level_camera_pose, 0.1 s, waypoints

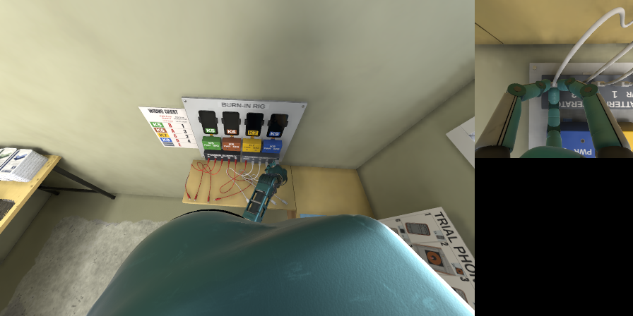R 200 745 442, 7 51 86, -84 -43 32, 2, tips 0 -13 152, 11 7 152, -1 1 144. Base. Head -30 57. Camera 855, 0 84 54, 100 0 0
R550686360507551586416457532002t500500500i500500500m500500500 B500500500 E500500

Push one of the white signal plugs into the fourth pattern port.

R550687362507550586416457532012t500523486i472483478m512492490 B500500499 E503499
